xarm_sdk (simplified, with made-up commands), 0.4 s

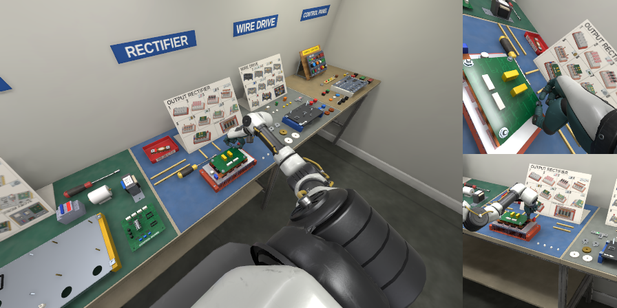R 505 -449 83, 7 3 -100, 86 50 8, 6, tips 17 32 106, 18 63 108, 6 44 74, -10 40 66, -22 39 60. Base. Head -40 48. Camera 52 -57 699, 51 -43 -74, -64 -77 0
arm.set_servo_cartesian([505.4, -448.9, 83.5, 175.6, 0.5, 120.0])
arm.set_gripper_position(56)
arm.move_thumb(17.1, 31.8, 106.3)
arm.move_index(18.3, 62.5, 108.1)
arm.move_middle(6.1, 43.8, 74.2)
arm.move_ring(-9.7, 40.4, 66.4)
arm.move_little(-21.6, 39.3, 59.7)
base.move(0.0, 0.0, 0.0)
head.move(-39.9, 47.8)

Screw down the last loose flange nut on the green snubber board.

arm.set_servo_cartesian([507.2, -446.9, 81.8, 175.3, 0.1, 150.2])
arm.set_gripper_position(58)
arm.move_thumb(16.5, 31.5, 106.0)
arm.move_index(18.2, 62.5, 108.2)
arm.move_middle(6.1, 43.9, 74.3)
arm.move_ring(-9.7, 40.4, 66.5)
arm.move_little(-21.5, 39.3, 59.9)
base.move(-0.1, -0.1, 0.0)
